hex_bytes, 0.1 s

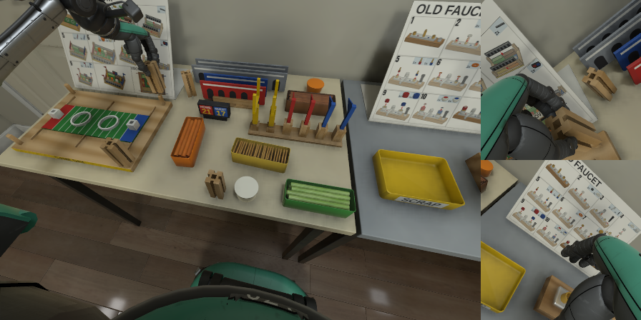R 477 176 162, 0 100 0, 20 0 98, 96, tips 15 -12 123, 21 106 124, 4 106 125, -13 107 122, -28 104 102. L -271 310 531, -1 100 -1, -21 -1 -98, 27, tips 16 -29 125, 23 -72 128, 3 -71 130, -10 -40 66, -21 -39 60. Base. Head 13 48. Camera 461, -3 83 55, 100 3 0

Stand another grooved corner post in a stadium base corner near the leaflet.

8008008008008008000008008008008008008008008008008008008008008008007EB80E81B8387F3838DFA800800800800800800800800800800800800800800800800800800800800
